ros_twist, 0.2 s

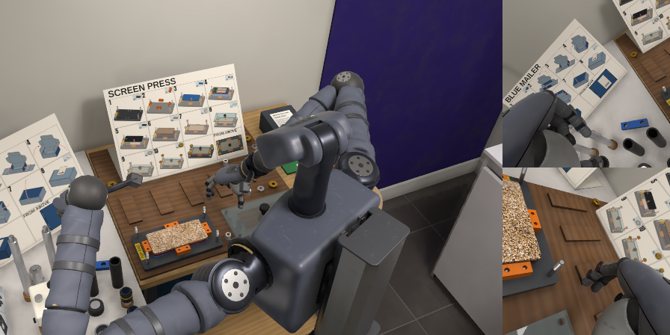R 405 -142 68, 0 -1 -100, 94 35 0, 79, tips 15 0 124, 24 93 125, 6 93 125, -10 40 66, -21 39 60. L 400 310 321, -1 0 -100, -97 25 0, 14, tips 15 -27 124, 15 -67 125, 6 -43 74, -10 -40 66, -21 -39 60. Base. Camera -383 739 1311, 46 -57 -68, -73 -67 7

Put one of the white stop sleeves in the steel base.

right_twist: {linear: {x: 0.001, y: -0.179, z: -0.002}, angular: {x: -0.01, y: 0.04, z: 0.95}}
right_gripper: {position: 0.078}
right_thumb: {thumb_x: 0.000, thumb_y: 0.000, thumb_z: 0.000}
right_index: {index_x: 0.000, index_y: 0.000, index_z: 0.000}
right_middle: {middle_x: 0.000, middle_y: 0.000, middle_z: 0.000}
right_ring: {ring_x: 0.000, ring_y: 0.000, ring_z: 0.000}
right_little: {little_x: 0.000, little_y: 0.000, little_z: 0.000}
left_twist: {linear: {x: 0.000, y: 0.000, z: 0.000}, angular: {x: 0.00, y: 0.00, z: 0.00}}
left_gripper: {position: 0.014}
left_thumb: {thumb_x: 0.000, thumb_y: 0.000, thumb_z: 0.000}
left_index: {index_x: 0.000, index_y: 0.000, index_z: 0.000}
left_middle: {middle_x: 0.000, middle_y: 0.000, middle_z: 0.000}
left_ring: {ring_x: 0.000, ring_y: 0.000, ring_z: 0.000}
left_little: {little_x: 0.000, little_y: 0.000, little_z: 0.000}
cmd_vel: {linear: {x: 0.000, y: 0.000}, angular: {z: 0.00}}
